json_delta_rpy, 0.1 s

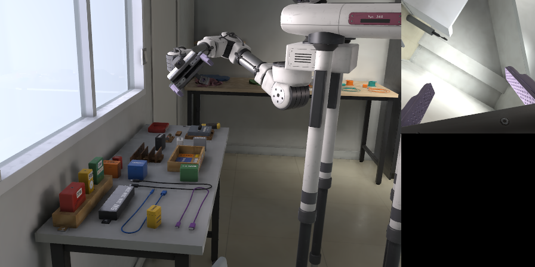R 424 379 1237, -67 74 -10, -56 -42 71, 110. Base. Camera -95 1400 1400, 42 -86 -27, -90 -44 1

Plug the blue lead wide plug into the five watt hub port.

{"arm": {"position": {"x": 19.6, "y": 14.1, "z": -13.5}, "rotation": {"roll": -5.7, "pitch": 10.0, "yaw": -5.6}}}
